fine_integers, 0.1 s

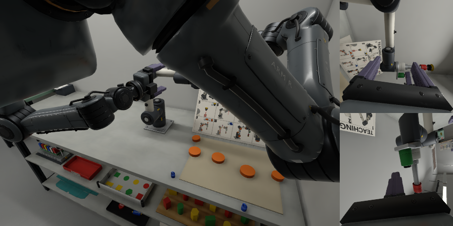R 557 -218 466, 52 82 -22, -84 54 1, 0. L 418 -42 376, 99 -14 3, -4 -8 100, 84. Base. Camera -113 -387 585, 74 44 -51, 49 -87 -5
55658,-21803,46576,-8831,16332,7223,0,41843,-4188,37557,13080,10422,11798,8402,0,0,0

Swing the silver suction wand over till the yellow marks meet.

56686,-16807,47918,-9013,15849,7523,0,41840,-4199,37561,13089,10416,11791,8402,21,2,4
